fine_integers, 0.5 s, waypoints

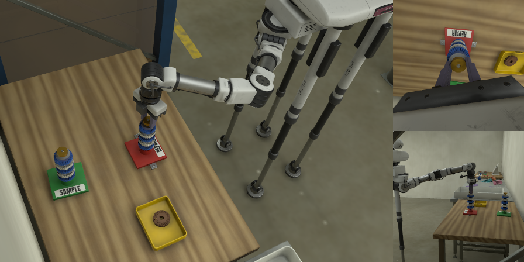R 825 118 196, 0 0 -100, -28 96 0, 32. Camera 1291 928 1457, -38 -45 -81, -86 49 14
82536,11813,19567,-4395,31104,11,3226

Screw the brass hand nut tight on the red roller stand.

82544,11769,19723,-4156,31131,11,5028
